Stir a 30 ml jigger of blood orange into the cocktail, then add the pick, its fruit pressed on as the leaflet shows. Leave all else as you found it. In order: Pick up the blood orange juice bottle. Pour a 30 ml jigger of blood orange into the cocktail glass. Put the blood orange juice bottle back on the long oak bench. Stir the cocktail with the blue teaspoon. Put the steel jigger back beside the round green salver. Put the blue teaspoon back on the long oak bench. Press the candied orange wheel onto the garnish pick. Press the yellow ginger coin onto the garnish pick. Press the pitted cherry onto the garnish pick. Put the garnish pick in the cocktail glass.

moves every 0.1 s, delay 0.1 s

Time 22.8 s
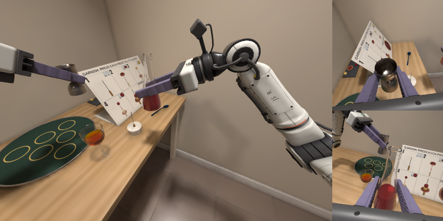C536 R480540332412542523525500597048e590559290 L428532339532557576592500461044e369551257 E503536

hold
hold
hold
B500500503
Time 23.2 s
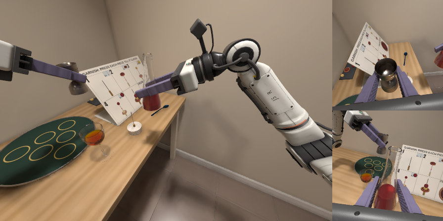C536 R480540332412542523525500597048e590559290 L430532339533557575592499460044e369550258 E503536

B500500513
B500500527
L498499499 B500500542
R498499499 B500500553
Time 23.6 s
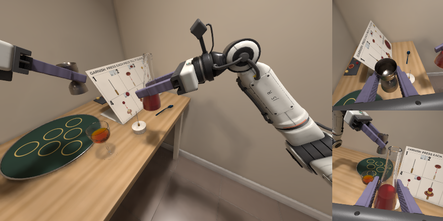C536 R480540332412542523525500597048e590559290 L429531339533557575592499460044e369550258 E503536

B500500562
L499500499 B500500569
B500500572
B500500573
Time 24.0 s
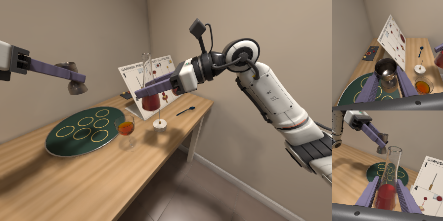C536 R480540332412542523525500597048e590559290 L429531339533557575592499460044e369550257 E503536

B500500570
B500500565
B500500556
L501500500 B500500546
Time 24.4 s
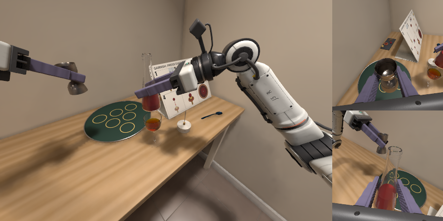C536 R480540332412542523525500597048e590559290 L429531338533557575592499460044e369550257 E503536

B500500533
R501500500 B500500519
L501499500
R502499500 L502499501
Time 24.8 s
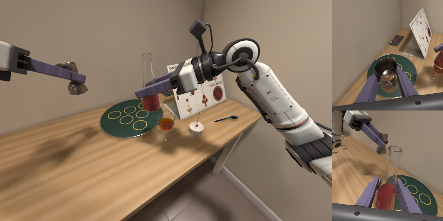C536 R480540332412542523525500597048e590559290 L429531339533557575592499460044e369550258 E503536

R502499500
L500500500
hold
hold
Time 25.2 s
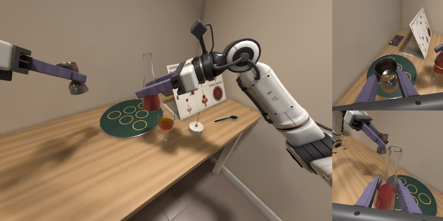C536 R480540332412542523525500597048e591559290 L430532339533557575592499460044e369550258 E503536

hold
R504496505503500497500 L511501498500502500500
R509491510506499494500 L524503495500504500500
R514487516510498491500 L537504493500506500500
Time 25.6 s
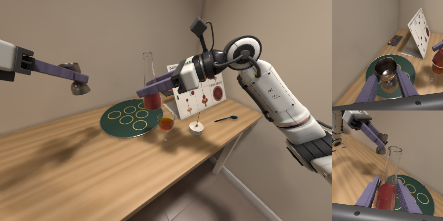C536 R482538335414545524524495597048e590556291 L434532338535557574591499458044e371551261 E503536

R517486519513498488500 L546505491500509500500
R517487519515499486500 L551506490500510500500
R514490516516499485500 L553506489500510500500
R510496511516500485500 L553506489500510500500
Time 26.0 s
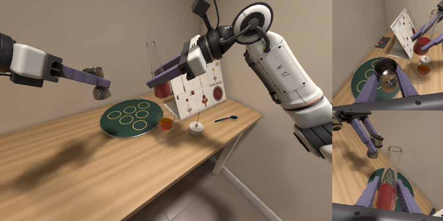C536 R489533343424555533518470594048e590545293 L456535334544557569584500446044e378552273 E503536

R507501507516500485500 L552506490500509499500
R504503504516500485500 L551506490500509499500
R503502503516500486500 L547505490500509500500
R504500503516500486500 L537504492500507500500
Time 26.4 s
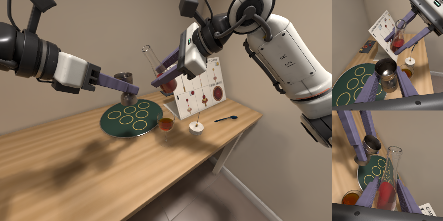C536 R491534345437561547508445583048e590538293 L478537330553558562576500435044e389552285 E503536

R505498504515500486500 L525503494500505500500
R504497504514500486500 L512501497
R504496504513500487500 L503500499
R503495503510500491500
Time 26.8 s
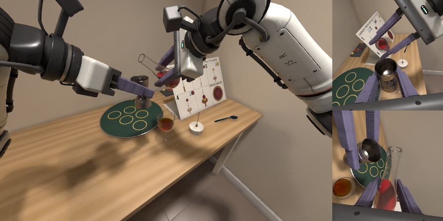C536 R493533347450561561495428569048e589532293 L485538328556558560573500432044e393552288 E503536

R502496502507500494500
hold
R501499500501500499500
hold
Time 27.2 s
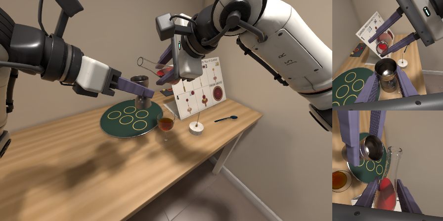C536 R493532348453560565491424564048e588531293 L485538328556558560573499432044e393552288 E503536

hold
R500496501504500497500
R501493502507500494500
R503491502510500491500
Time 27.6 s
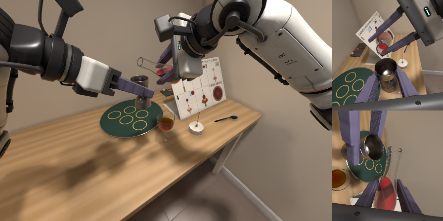C536 R493531348456558568488421560048e588529293 L484538328556558560573499432044e393552288 E503536

R504492503511500490500
R503491503511500490500
R502492502510500490500
R502491501509500491500
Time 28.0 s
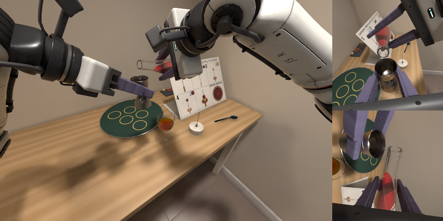C536 R495528349464553577475415547048e587524293 L484538328556558560573499432044e393552288 E503536

R502492501508500493500
R501493501506500494500
R500495501504500496500
R500497500
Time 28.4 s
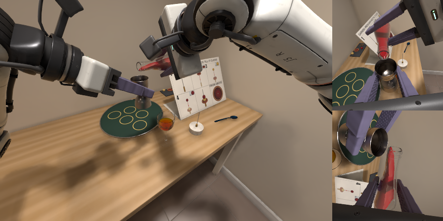C536 R495525350469548582468414539048e586522293 L484538328556558560573499432044e393552288 E503536

hold
hold
hold
hold
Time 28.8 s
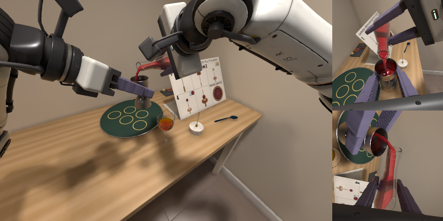C536 R495525350469548582467414538048e586522293 L484538328556558560573499432044e393552288 E503536

hold
hold
hold
hold
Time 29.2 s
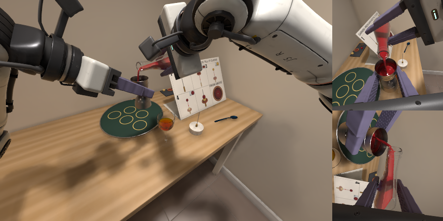C536 R495525350468548582468414538048e586522293 L484538328556558560573499432044e393552288 E503536

hold
hold
hold
R500499500501500499500
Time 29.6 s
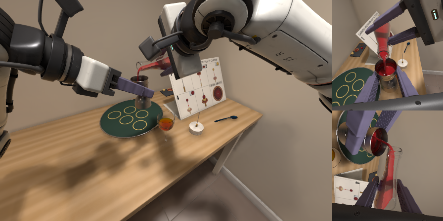C536 R495525350469548582468414538048e586522293 L484538328556558560573499432044e393552288 E503536

hold
hold
hold
R500499499
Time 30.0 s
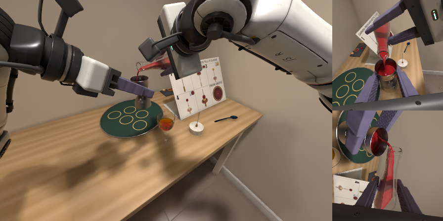C536 R495525350469548582467414538048e586521293 L484538328556558560573499432044e393552288 E503536

R500498500501500499500
hold
hold
hold
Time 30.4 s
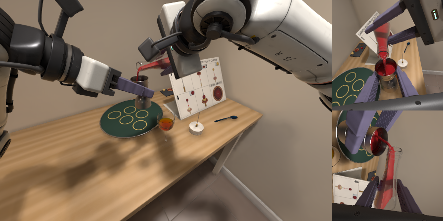C536 R495524350469547583466414537048e585521293 L484538328556558560573499432044e393552288 E503536

hold
hold
hold
hold
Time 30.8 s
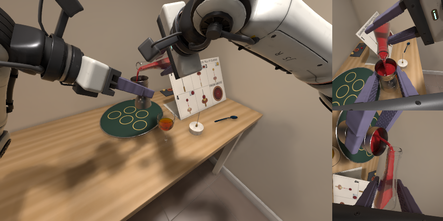C536 R495524350469547582466414537048e585521293 L484538328556558560573499432044e393552288 E503536

hold
hold
hold
hold
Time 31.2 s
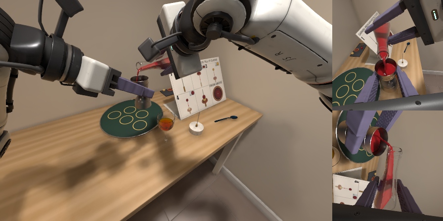C536 R495524350469547582466414537048e585521293 L484538328556558560573499432044e393552288 E503536

hold
hold
hold
hold
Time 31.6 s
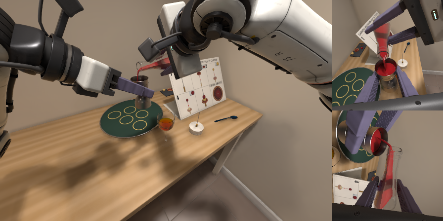C536 R495524350469547582466414537048e585521293 L484538328556558560573499432044e393552288 E503536

hold
hold
R500500499500500501500
R500503499497500503500
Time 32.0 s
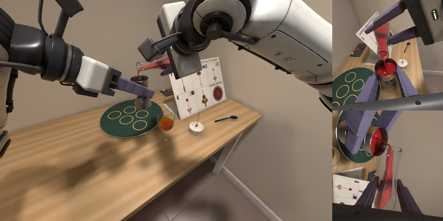C536 R495525350469547582467413537048e586521293 L484538328556558560573499432044e393552288 E503536

R499506499493500506500
R499508498490500509500
R498509497489500510500
R499508498491500509500
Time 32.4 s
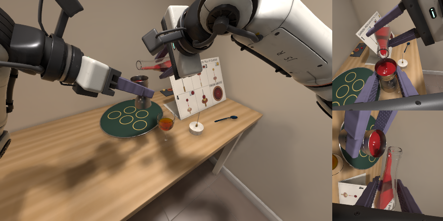C536 R495528349463554575477416549048e587525293 L484538328556558560573499432044e393552288 E503536

R498505498493500507500
hold
R499500499499500501500
hold
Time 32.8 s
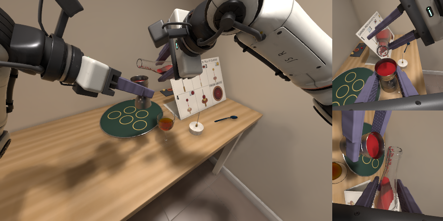C536 R494530349459557572483418555048e587527293 L484538328556558560573499432044e393552288 E503536

hold
hold
hold
hold
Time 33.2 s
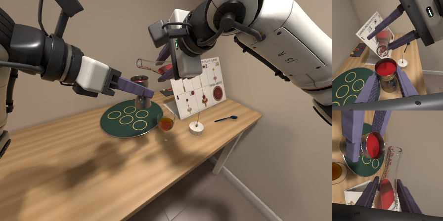C536 R494530349459557572483418555048e587527293 L484538328556558560573499432044e393552288 E503536

hold
R499501498497500503500 L507505499499501499500
R498503497493500506500 L516511498496501499500
R497505496489500510500 L525518497493501498500
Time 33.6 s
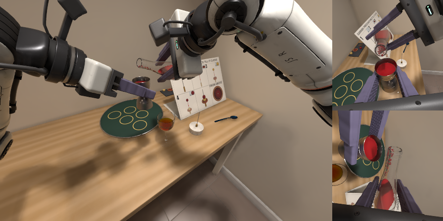C536 R494531348457558569486420559048e588528293 L488541328557559558573497432044e395553289 E503536

R496505495486500513500 L530522496492502498500
R495506494483500516500 L532524496491502498500
R494505493481500518500 L530523496491502498500
R495502494481500518500 L523518496493502498500
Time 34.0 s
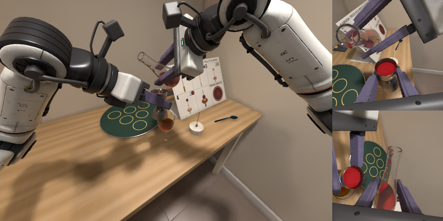C536 R491533346442562553503437577048e589535293 L501551326560564548571486431044e404557294 E503536

R496498495481500518500 L515511498496501498500
R498492494481500518500 L508505499498501499500
R502485493481499517500
R508473486484498515500
